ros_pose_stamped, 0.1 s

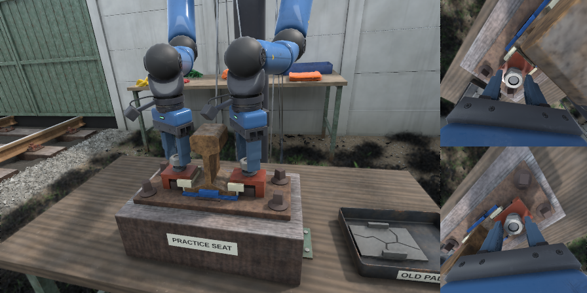R 576 -75 226, 0 0 -100, -47 -88 1, 47. L 573 102 226, 0 1 -100, -84 -54 0, 47. Base. Camera 1072 192 486, -87 -27 -40, -27 96 -7
right_pose: {position: {x: 0.5756, y: -0.0745, z: 0.2261}, orientation: {x: 0.970, y: -0.243, z: -0.001, w: 0.003}}
right_gripper: {position: 0.0465}
left_pose: {position: {x: 0.5728, y: 0.1017, z: 0.2260}, orientation: {x: -0.877, y: 0.480, z: 0.002, w: 0.003}}
left_gripper: {position: 0.0465}
base: {forward: 0.0000, left: 0.0000, turn_left: 0.000}

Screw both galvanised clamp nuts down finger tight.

right_pose: {position: {x: 0.5758, y: -0.0746, z: 0.2267}, orientation: {x: 0.998, y: -0.061, z: 0.000, w: 0.003}}
right_gripper: {position: 0.0065}
left_pose: {position: {x: 0.5727, y: 0.1019, z: 0.2265}, orientation: {x: -0.951, y: 0.310, z: 0.003, w: 0.001}}
left_gripper: {position: 0.0065}
